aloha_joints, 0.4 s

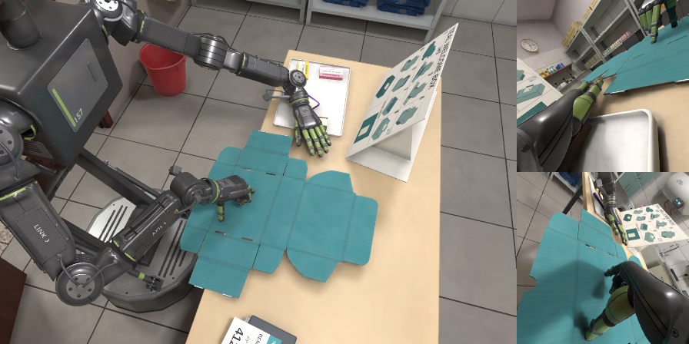R joints 36 29 -60 107 32 -58 2, 455 -18 813, 23 -4 -97, 51 85 9, 75, tips 13 -16 121, 16 104 124, 6 44 75, -10 40 66, -21 39 60. L joints 49 26 -34 19 120 -68 -105, 598 265 759, 23 -45 -87, -47 73 -50, 29, tips 55 -104 74, 27 -143 96, 5 -153 102, -17 -145 97, -40 -121 88. Torso joints 428. Base. Camera 645 -507 1759, -14 53 -83, 97 26 0
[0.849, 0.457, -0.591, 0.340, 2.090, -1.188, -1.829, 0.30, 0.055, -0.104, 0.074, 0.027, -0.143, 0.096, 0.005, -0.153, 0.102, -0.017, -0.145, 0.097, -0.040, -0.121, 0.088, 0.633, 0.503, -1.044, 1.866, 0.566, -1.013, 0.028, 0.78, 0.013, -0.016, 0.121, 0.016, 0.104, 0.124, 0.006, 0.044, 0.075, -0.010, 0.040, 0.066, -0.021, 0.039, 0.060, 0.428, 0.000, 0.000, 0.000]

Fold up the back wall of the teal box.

[0.863, 0.447, -0.592, 0.309, 2.089, -1.198, -1.842, 0.31, 0.055, -0.104, 0.074, 0.027, -0.144, 0.096, 0.004, -0.153, 0.102, -0.018, -0.145, 0.097, -0.040, -0.122, 0.086, 0.501, 0.513, -1.043, 1.915, 0.266, -0.895, 0.082, 0.63, 0.017, -0.007, 0.124, 0.018, 0.107, 0.123, 0.006, 0.044, 0.075, -0.010, 0.040, 0.066, -0.021, 0.039, 0.060, 0.428, 0.000, 0.000, 0.000]
